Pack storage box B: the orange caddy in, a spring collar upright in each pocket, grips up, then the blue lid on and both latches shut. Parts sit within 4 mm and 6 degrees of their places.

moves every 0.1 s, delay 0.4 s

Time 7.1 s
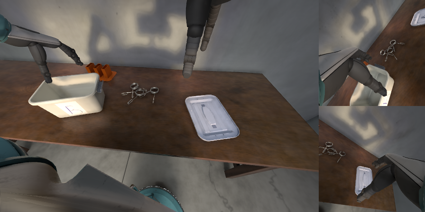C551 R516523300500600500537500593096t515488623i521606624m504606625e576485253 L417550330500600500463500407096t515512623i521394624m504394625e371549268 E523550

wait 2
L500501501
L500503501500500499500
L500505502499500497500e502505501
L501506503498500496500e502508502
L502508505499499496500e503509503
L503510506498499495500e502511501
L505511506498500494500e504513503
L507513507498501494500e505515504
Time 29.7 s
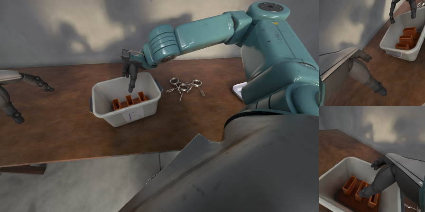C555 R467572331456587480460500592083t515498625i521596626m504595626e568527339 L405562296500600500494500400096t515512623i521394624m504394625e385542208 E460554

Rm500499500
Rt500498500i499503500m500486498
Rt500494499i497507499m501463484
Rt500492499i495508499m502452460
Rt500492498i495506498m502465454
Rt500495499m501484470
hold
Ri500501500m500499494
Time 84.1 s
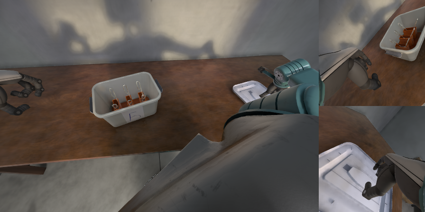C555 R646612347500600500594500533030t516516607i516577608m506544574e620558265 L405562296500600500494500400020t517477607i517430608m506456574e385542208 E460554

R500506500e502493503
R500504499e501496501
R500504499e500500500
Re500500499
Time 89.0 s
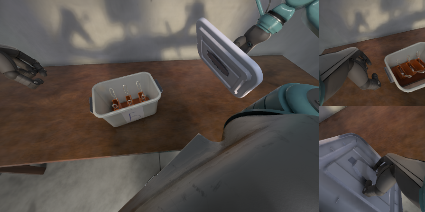C555 R547553338417544465531588537022t517521606i517573607m506544570e619537292 L419549308540591505553482417020t517477607i517430608m506456574e391535224 E460554

R446489498496497517500 L510489509498485490500
R445493498496497517500 L511489509498485490500
R445495498495497518500 L512490508498484490500
R444497498495496518500 L511490508498484490500
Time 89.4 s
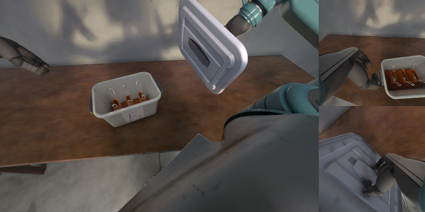C555 R526543336412521457507595532022t517521606i517573607m506544570e615536302 L424544311552585514567470432020t517477607i517430608m506456574e394533228 E460554

R444498498496497517500 L510489508498484490500
R444499499496497517500 L511489508498485490500
R444499498496497517500 L511490508498485490500e508491508
R443499498496497517500 L511490509498484490500e507487506
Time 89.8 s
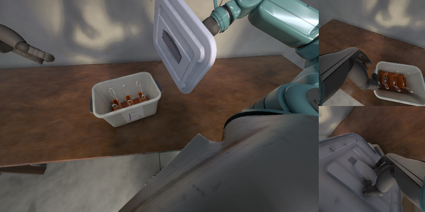C555 R505539335412499452485596526022t517521606i517573607m506544570e610535310 L428540315559578523574459447020t517477607i517430608m506456574e396531232 E460554

R443499498496497517500 L511489508498484490500e507484505
R443499498497497516500 L512490508498485490500e507483504
R444498498497497516500e449527525 L512490508498485491500e507483503
R451499498497498514500e453536518 L510491507498487492500e507488504
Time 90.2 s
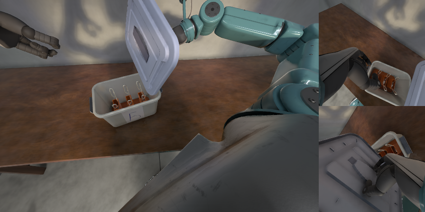C555 R479537333420471448457589516022t517521606i517573607m506544570e593535327 L433535320563568536577445468020t517477607i517430608m506456574e400527237 E460554

R462500499497499511500e461536510 L507493505499490493500
R476499500498499508500 L504495503499493495500
R487499500 L503497501500496498500
R495500500
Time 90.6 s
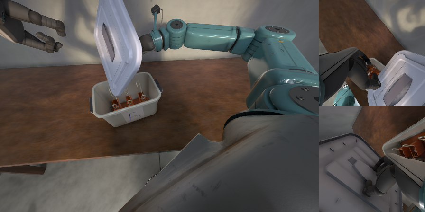C555 R456535331432450446437577508022t517521606i517573607m506544570e573545338 L438530324563561549574434487020t517477607i517430608m506456574e404520239 E460554

R498500500500501501500 L501500500500500500500
hold
R500500500500500500500
hold
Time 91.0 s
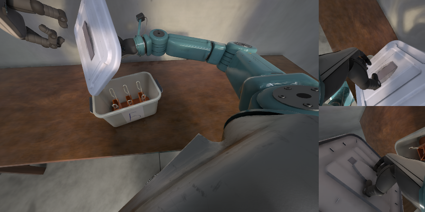C555 R447534331438443446430571505022t517521606i517573607m506544570e565551339 L440528325562557554571429494020t517477607i517430608m506456574e405519239 E460554

hold
hold
L503503504
L507507508499500500500
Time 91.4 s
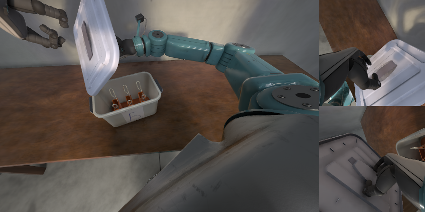C555 R447534331438442447430571505022t517521606i517573607m506544570e565551339 L440528325562557554570429494020t517477607i517430608m506456574e405519239 E460554

L511511512
L513513513499500500500
L512511511499500500500
L509508508
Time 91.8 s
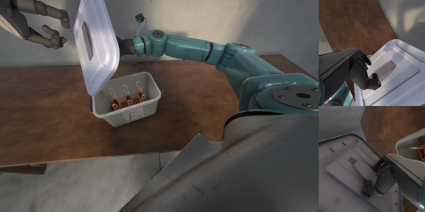C555 R447534331438443447430571506022t517521606i517573607m506544570e565551339 L441529327562558553570429495020t517477607i517430608m506456574e406519241 E460554

L505505505
L503504503
L502502501
L502501501
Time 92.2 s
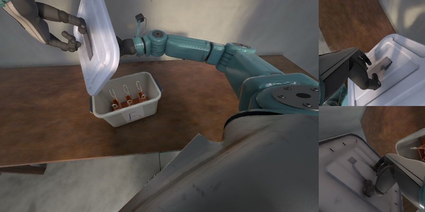C555 R447534331438443447430571506022t517521606i517573607m506544570e565551339 L446534331562558552570429496020t517477607i517430608m506456574e410521245 E460554

R500499499 Li499499500
Lt499500500
Rt499501500
hold
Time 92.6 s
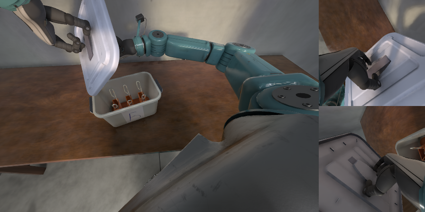C555 R447534331438443447430571506022t517521606i517573607m506544570e565551339 L447535332562558552570429496019t517477607i517430607m506456574e411521245 E460554

L501501500t500497500i500502501
Lt501495500i500504501
hold
Li501505500
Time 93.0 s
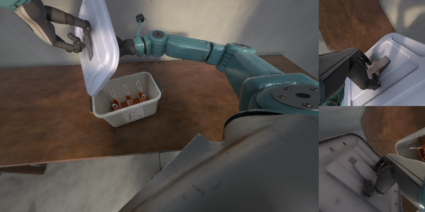C555 R447534331438443447430571506022t516521606i517573607m506544570e565552339 L447535332562558552570429496019t516477606i517429607m506456574e411521245 E460554

Li501505500
Lt500503500i501505500
Li501505500
Li500505500
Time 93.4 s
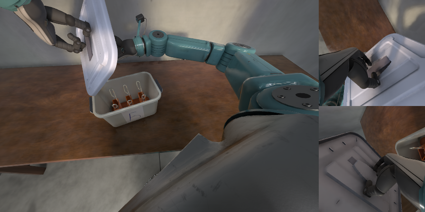C555 R447534331438443447430571506023t516521606i517573607m506544570e565551338 L447535332562558552570429496013t517473606i517433608m506456574e411521245 E460554

Lt500498500i500501499
Lt500495499i500503498m500500497
Lt501493498i501505497
Lm500500497
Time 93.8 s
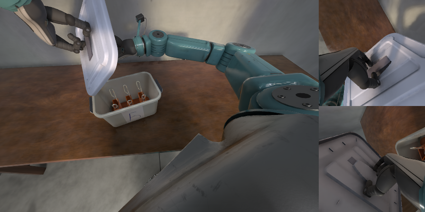C555 R447534331438443447430571506023t516521606i517573607m506544570e565551339 L447535332562558552570429496012t517475606i518438608m506456574e411521245 E460554

Lm500500497
Lt500496498m500500497
Lm500500497
Ri500497500
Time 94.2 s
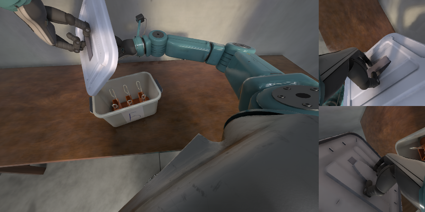C555 R447534331438443447430571505023t516521606i517573607m506544570e565552339 L447535332562558552570429495011t517472606i518436608m506456571e411521245 E460554

Ri500499500 Lm500500497
Rt500499500i500501500
Rt500498500i500501500
Rt499497500i500502500 Lm500500497
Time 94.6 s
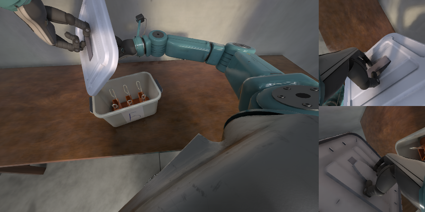C555 R447534331438443447430571505023t516521606i517573607m506544570e565552339 L447535332562558552570429495011t517472607i518436608m506456568e411521245 E460554

Rt499497500i500502500
Rt499495502i499505502m500500501
Rt500494503i499505503m500500502 Lm500499499
Rt500494503i499505503m500500503
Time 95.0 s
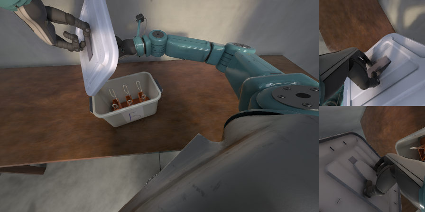C555 R447534331438443447430571505025t516519606i516575607m506544570e565551339 L447535332562558552570429496011t517472607i518436608m506456565e411521245 E460554

Rm500500503
Rt501495502i499505502
hold
R500500499t501497501m500500501 L501500500
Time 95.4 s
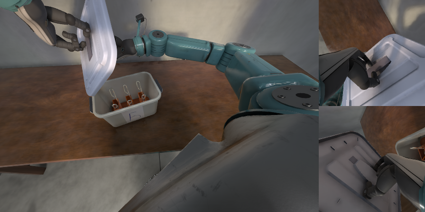C555 R447534331438443447430571506030t515516608i516578609m506544572e565551339 L447535332562558552570429496011t517471606i518436609m506456563e411521245 E460554

R507503501504501500500e507503497 L499497498
R516508504508503499500e516504494 L496494496
R526513508513505498500t500501499i500500499e527505490 L492491493
R533516511516506498500t500503499i501497499e533503487 L489489491500501500500
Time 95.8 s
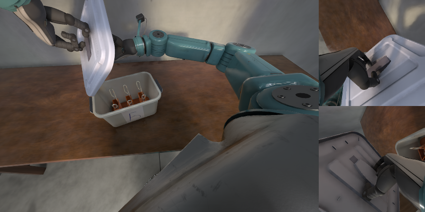C555 R447534331438443447430571506034t516513609i515579610m506544574e565552338 L447535332562558552570429496011t518471606i518436609m506455563e411521245 E460554

R536518512517507498500i501497499e535501485 L490489491500503502500
R536518511518507498500i500498499e535498483 L494492493501506505500
R536518510518507499500 L500496497501510508500
R536517511517506499500 L503499499502513510500
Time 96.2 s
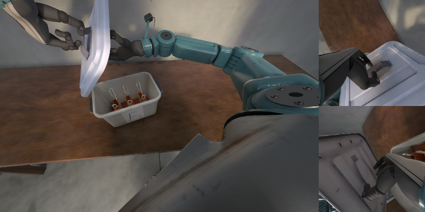C555 R457540334433453442432570522035t516512609i515581610m506544574e575553335 L444532329562558552570429495011t518471607i518436609m506455563e409520243 E460554

R535517511516506498500e531485482 L505501501502514510500
R533516510516506498500e528482482 L505501502502513510500
R524512507512504499500e520482487 L504501501501510508500
R515507503507502500500e510486493 L503500500501506505500
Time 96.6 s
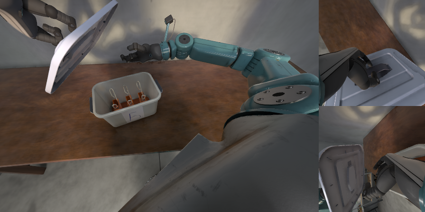C555 R472548339426470439437562547032t516514609i515579609m506544574e590550328 L443531327562564545576437484011t518471607i518436609m506455563e408519242 E460554

R508504502504502500500e506489496 L501501501500504503500
R507504502504502500500e505495496 L501501501500503502500
R508504502504501500500e506500495 L501500500501503502500
R508505502503501499500e505504495 L501500500501503502500
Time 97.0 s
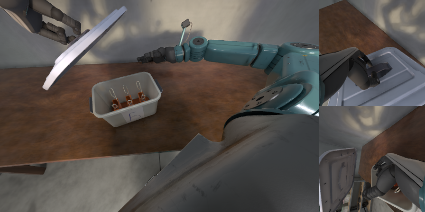C555 R482553342422482440441553561032t516514609i515579609m506544574e598543322 L445531328561571537580446472011t518471607i518436609m506455563e409517243 E460554

R508504502503501499500e507507493 L501500500500503502500
R508504502504501500500e507510492 L502500500500503503500
R510504502505502500500e506512491 L502500500501504503500
R519508505509504500500 L504503501501508506500
